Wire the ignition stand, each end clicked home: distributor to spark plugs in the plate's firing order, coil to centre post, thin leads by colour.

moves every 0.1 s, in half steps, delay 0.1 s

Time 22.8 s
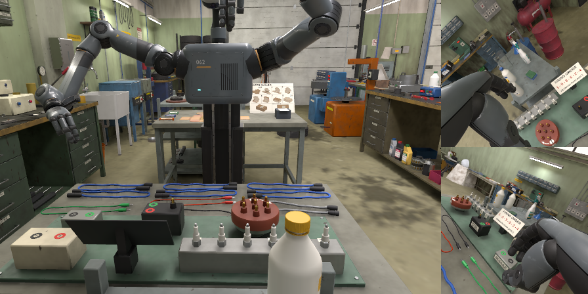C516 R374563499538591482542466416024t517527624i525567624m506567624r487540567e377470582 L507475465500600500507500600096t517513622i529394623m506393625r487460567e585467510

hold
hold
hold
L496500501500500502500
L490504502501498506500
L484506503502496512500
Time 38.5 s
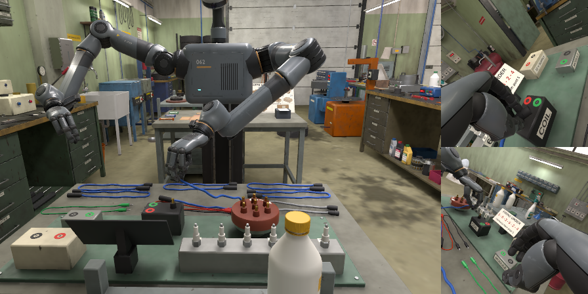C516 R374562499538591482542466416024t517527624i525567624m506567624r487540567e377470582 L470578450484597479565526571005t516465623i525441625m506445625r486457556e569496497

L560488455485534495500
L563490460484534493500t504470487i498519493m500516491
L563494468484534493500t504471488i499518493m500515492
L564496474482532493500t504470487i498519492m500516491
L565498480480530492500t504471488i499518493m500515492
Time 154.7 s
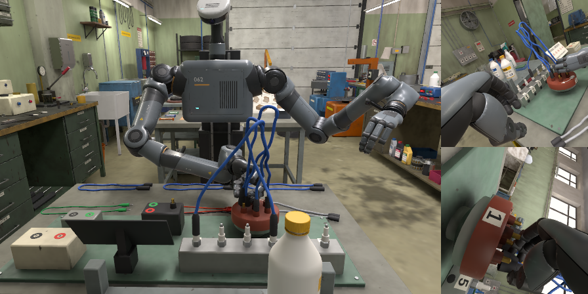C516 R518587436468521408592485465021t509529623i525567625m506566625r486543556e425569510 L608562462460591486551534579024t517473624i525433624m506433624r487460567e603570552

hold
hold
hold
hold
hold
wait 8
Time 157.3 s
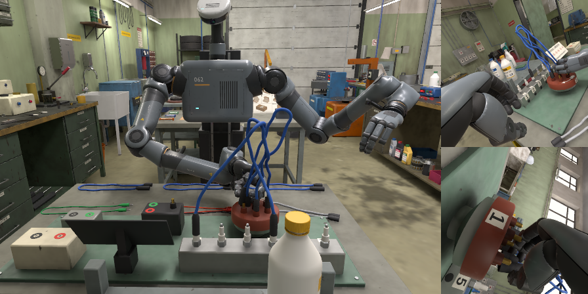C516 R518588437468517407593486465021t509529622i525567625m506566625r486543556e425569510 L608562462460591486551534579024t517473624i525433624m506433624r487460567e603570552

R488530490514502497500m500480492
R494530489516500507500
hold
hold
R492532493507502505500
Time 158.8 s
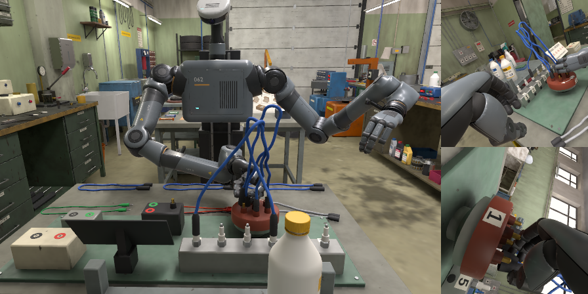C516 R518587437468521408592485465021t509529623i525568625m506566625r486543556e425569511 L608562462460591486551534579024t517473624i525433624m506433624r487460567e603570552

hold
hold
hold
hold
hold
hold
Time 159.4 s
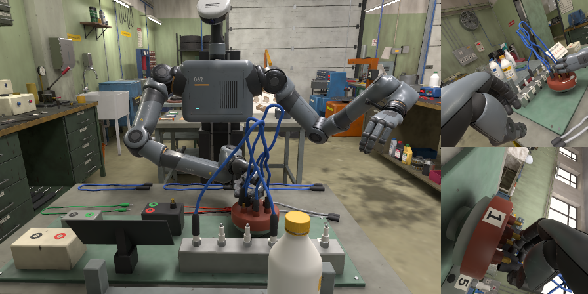C516 R518587437468521408592485465021t509529623i525568625m506566625r486543556e425569511 L608562462460591486551534579024t517473624i525433624m506433624r487460567e603570552

hold
hold
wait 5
R492536491
R490542492509502502500
hold
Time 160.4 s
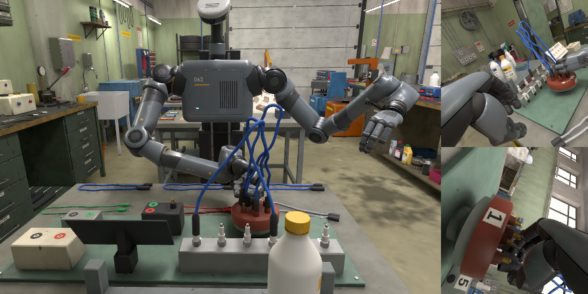C516 R518588436468521408592485465021t509529622i525568625m506566625r486543556e425569511 L608562462460591486551534579024t517473624i525433624m506433624r487460567e603570552

hold
hold
hold
hold
hold
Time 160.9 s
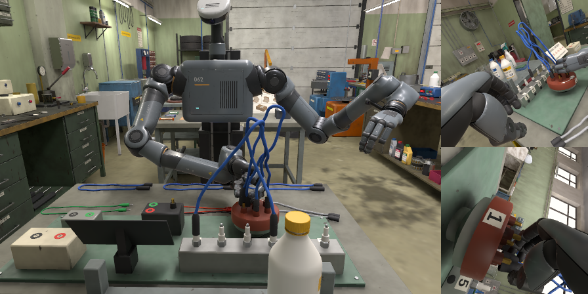C516 R518588437468521408592485465021t509529622i525568625m506567625r486543556e425569511 L608562462460591486551534579024t517473624i525433624m506433624r487460567e603570552

hold
hold
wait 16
R488532492
R491526494507502505500
R491518494505502503500
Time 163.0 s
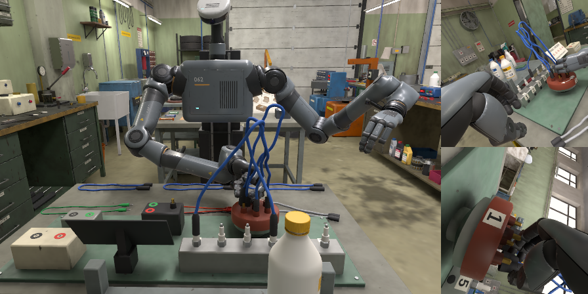C516 R518588437468521408592485465021t509529622i525568625m506567625r486543556e425569511 L608562462460591486551534579024t517473624i525433624m506433624r487460567e603570552

R493512495
R493504497502500502500
R496500499
R496498499500500500500m500480491
Rt510536485
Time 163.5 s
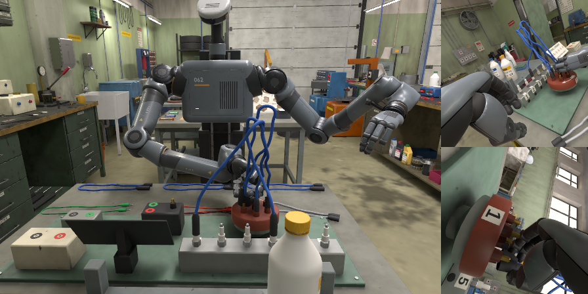C516 R517587436468522408592486464021t511529623i525568625m506565625r486543556e424569511 L608562461460591486551534579024t517473624i525433624m506433624r487460567e603570552

R498500498
hold
hold
hold
hold
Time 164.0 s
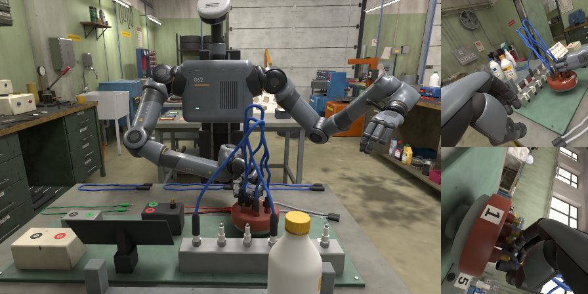C516 R517587436468522408592486464021t512529623i525568625m506565625r486543556e424569511 L608562461460591486551534579024t517473624i525433624m506433624r487460567e603570552

hold
Rt509535486
Rt508527491i499484495m500486494r500499503
Rt506510498i499493498m500496498r500497506
Rt505499500i500499499m500501499r500499507
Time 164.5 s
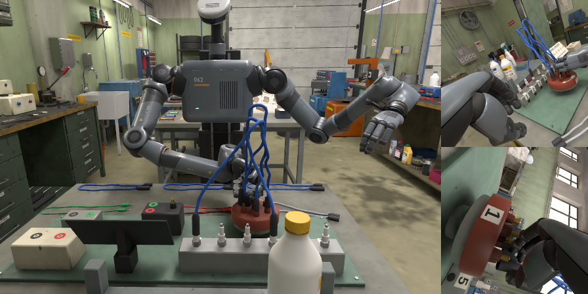C516 R517587436468522408592486464022t512528623i525568625m506565625r486543557e424569511 L608562461460591486551534579024t517473624i525433624m506433624r487460567e603570552

Rt504499500m500502499r500499506
Rt504500500r500500505
Ri500497500
hold
R500502498502500500500t502503500i500496500
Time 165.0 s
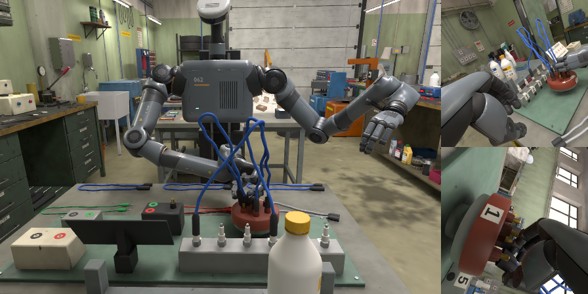C516 R517587436468522408592486464027t517524624i526569625m506567624r487540566e424569511 L608562461460591486551534579024t517473624i525433624m506433624r487460567e603570552

R499498496509500494500e499494496
R500494492518500488500i500496499
R500492490521500485500t500503499
R502494491519502486500t500504499i500497499
R503496495512500491500
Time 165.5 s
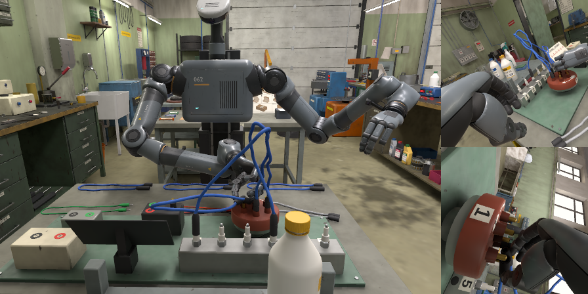C516 R517586435469534411591483462026t518524624i525567625m506567624r487541566e424568511 L608562461460591486551534579024t517473624i525433624m506433624r487460567e603570552

Rt500505499
hold
hold
Rt502505500
Ri500499500
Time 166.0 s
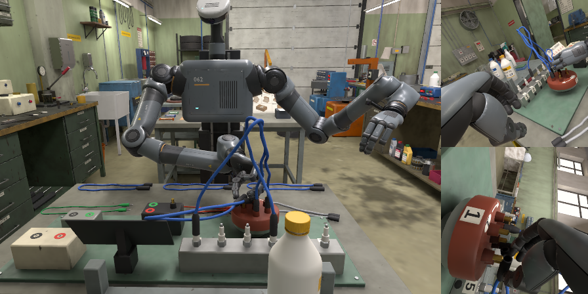C516 R517585434471540413590482461025t516525623i525566624m506567624r487541566e424568511 L608562461460591486551534579024t517473624i525433624m506433624r487460567e603570552

hold
Rt502505499
Ri500499500
hold
Rt503505499
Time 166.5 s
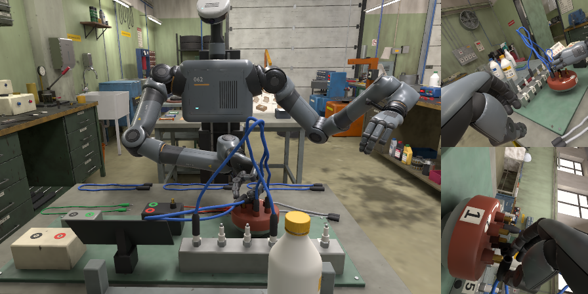C516 R517585435471540413590482461024t516526624i525566625m506567624r487541566e424568511 L608562461460591486551534579024t517473624i525433624m506433624r487460567e603570552

Ri500500499
R500494498502500498500t503502499i500503499m500503500
R495472495505502493500
R491454494510502490500t502501499i500503500
R486454491515502485500t500498500
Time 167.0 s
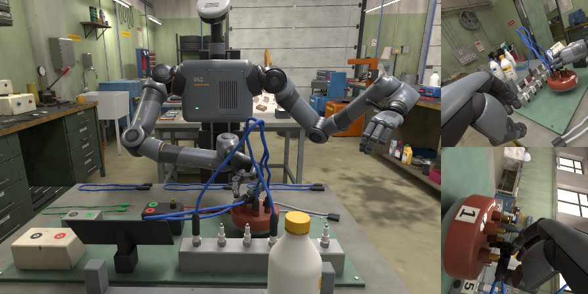C516 R517583434471542414590480460025t518528623i526569624m506569624r487541566e423568510 L608562461460591486551534579024t517473624i525433624m506433624r487460567e603570552

R479466488518502478500t498496501i500501501
R477480486520502477500t498496501e480494500
R477490488522504477500e480494502
R477494488522504477500
R479498488520502477500
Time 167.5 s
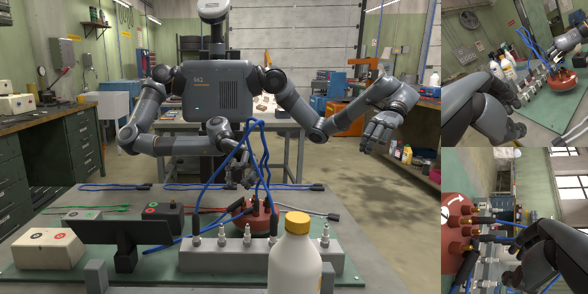C516 R512576431479561424584472454029t517524624i526570625m506570624r487541566e419566510 L608562461460591486551534579024t517473624i525433624m506433624r487460567e603570552

R477502488520502477500
R475502487519504476500
R477504486521504475500
R477506486522502477500
R477508488520502477500
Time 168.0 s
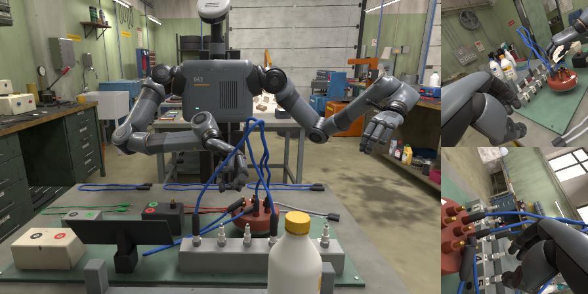C516 R506577428492578438576464445030t517524624i526570625m506570624r487541566e414566513 L608562461460591486551534579024t517473624i525433624m506433624r487460567e603570552

R477508488520504477500
R475508487522504477500
R475508487522502477500
R477508486520502477500
R477508486520504477500
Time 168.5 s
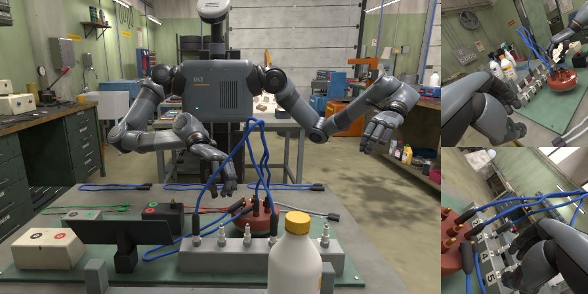C516 R500579425509589455566461436030t517524624i526570625m506570624r487541566e410566515 L608562461460591486551534579024t517473624i525433624m506433624r487460567e603570552

R477508486520504477500
R480506490518502480500
R487504495
R495500497504500497500
hold
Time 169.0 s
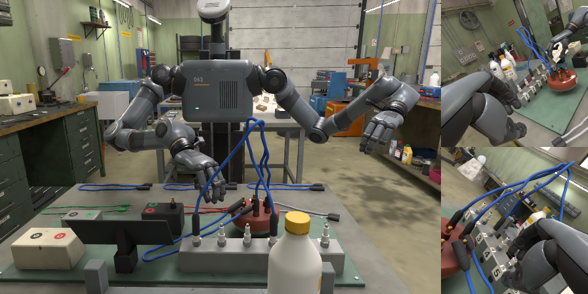C516 R495581423524592469558461428030t517524624i526570625m506570624r487541566e406564516 L608562461460591486551534579024t517473624i525433624m506433624r487460567e603570552

hold
R497516505507508496500t500496500i500503500m500504500
R493534506515518493500t500490500i501509500m500509500
R493542506519522492500t500489500i501510500m500510500
R493540506517520492500
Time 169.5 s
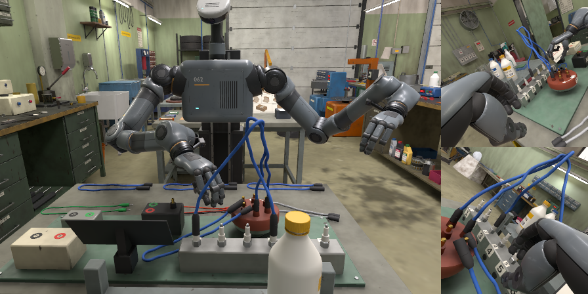C516 R495585423525593473552464423036t517521624i526573625m506574624r487541566e408566518 L608562461460591486551534579024t517473624i525433624m506433624r487460567e603570552

R495544505517518492500
R498548502515518493500
R502552500511514494500
R507552496507508496500e517512505
R511552494504504499500
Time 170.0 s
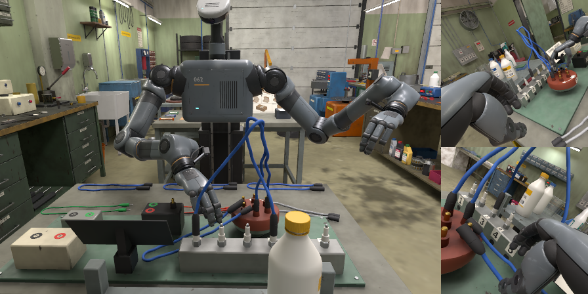C516 R494597424528594482536473411051t517513624i527581625m506581624r487541566e413573522 L608562461460591486551534579024t517473624i525433624m506433624r487460567e603570552

R512546491
R507530496
R504510499
R500500500
hold
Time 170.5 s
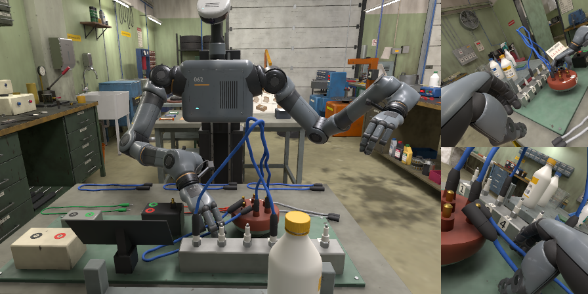C516 R497607423528595484534474410051t517513624i527581625m506581624r487541566e417574522 L608562461460591486551534579024t517473624i525433624m506433624r487460567e603570552

hold
hold
hold
R498498498
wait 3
Rt500506500i500495500m500495500
hold
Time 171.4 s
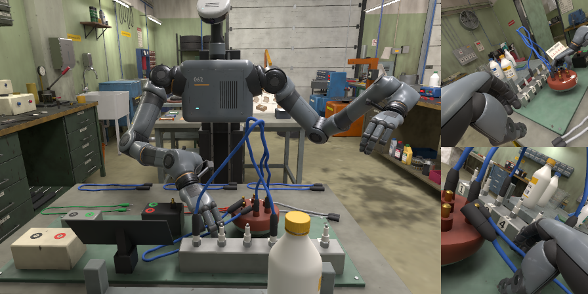C516 R496607423528595484534474410051t517513624i527581625m506581624r487541566e417574522 L608562461460591486551534579024t517473624i525433624m506433624r487460567e603570552

Rt500506500i500495500m500495500
Rt500504500i499494500m500495500
Rt500504500m500495500
Rt500504500i499494500m500495500
Rt500504500i499494500m500495500
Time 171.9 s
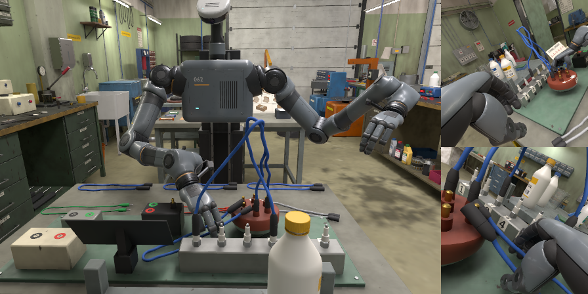C516 R496607423528595484534474410035t517520624i526572625m506572624r487541566e417574522 L608562461460591486551534579024t517473624i525433624m506433624r487460567e603570552

Rt500504500i499494500m500495500
Rt500504500i499494500m500495500
Rt500505500i499494500m500495500
Rt500505500i499494500m500495500
Rt500505500i499494500m500495500
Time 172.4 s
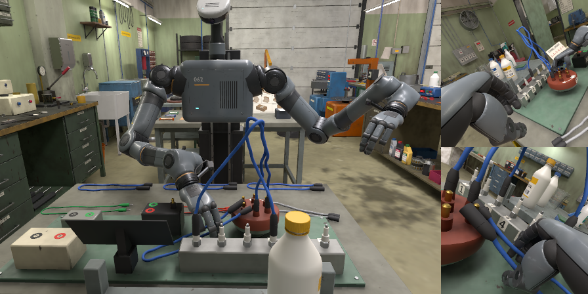C516 R496607423528595484534474410021t517526624i525563625m506565624r487541566e417574522 L608562461460591486551534579024t517473624i525433624m506433624r487460567e603570552

Rt500505500i499493500m500495500
Rt500505500i499493500m500495500
Rt500505500i499493499m500495500
Rt500505500i499493499m500495500
Rt500505500i499493499m500495500
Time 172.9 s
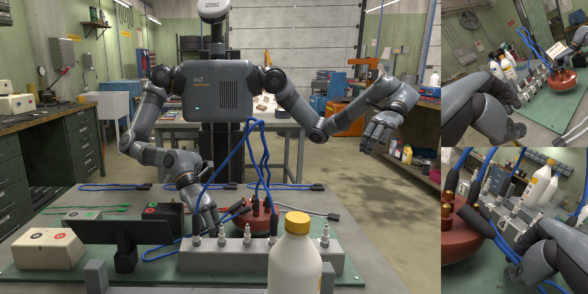C516 R496607423528595484534474410006t517533624i524553625m506557625r487541566e417574522 L608562461460591486551534579024t517473624i525433624m506433624r487460567e603570552

Rt500506500m500495500
Rt500506500m500495500
Rt500507500m500495500
Rt500503499i500498499
Rt502516494i499490496m500494496r500500499
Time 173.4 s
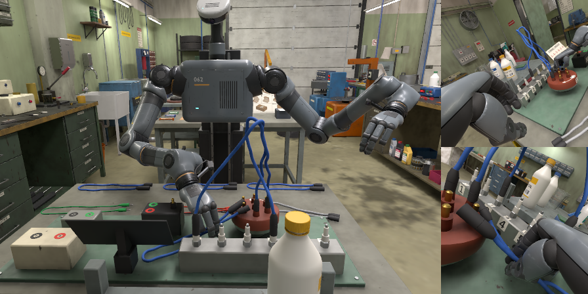C516 R496607423528595484534474410000t516538625i524552625m506550625r487541566e417574522 L608562461460591486551534579024t517473624i525433624m506433624r487460567e603570552

Rt504529487i499482493m500488493r500500497
Rt506537481i498478490m500484490
Rr500500497
Rr500500497
Rm500488492
